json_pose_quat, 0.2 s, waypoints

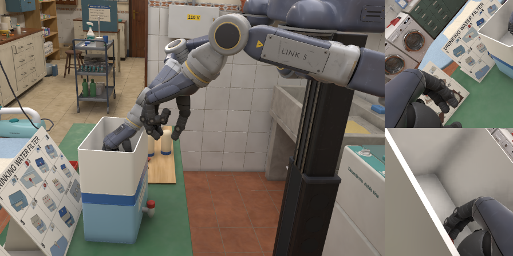R 531 -38 199, 0 0 -100, 92 39 0, 25, tips 15 27 125, 24 66 126, 7 66 125, -10 42 57, -22 42 52. L 391 325 470, 0 -1 -100, -94 35 0, 20, tips 15 -30 124, 24 -65 126, 6 -65 126, -10 -40 66, -21 -39 59. Base. Camera 418 972 740, -11 -92 -37, -99 10 6
{"right": {"position": [0.531, -0.038, 0.199], "rotation": [0.000, 0.551, 0.834, 0.000], "gripper": 0.025, "thumb": [0.015, 0.027, 0.125], "index": [0.024, 0.066, 0.126], "middle": [0.007, 0.066, 0.125], "ring": [-0.010, 0.042, 0.057], "little": [-0.022, 0.042, 0.052]}, "left": {"position": [0.391, 0.325, 0.470], "rotation": [0.003, 0.572, -0.821, 0.002], "gripper": 0.020, "thumb": [0.015, -0.030, 0.124], "index": [0.024, -0.065, 0.126], "middle": [0.006, -0.065, 0.126], "ring": [-0.010, -0.040, 0.066], "little": [-0.021, -0.039, 0.059]}, "base": [0.000, 0.000, 0.000]}

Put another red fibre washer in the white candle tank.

{"right": {"position": [0.532, -0.038, 0.195], "gripper": 0.010, "thumb": [0.015, 0.035, 0.122], "index": [0.024, 0.064, 0.125], "middle": [0.006, 0.062, 0.124], "little": [-0.021, 0.041, 0.053]}}
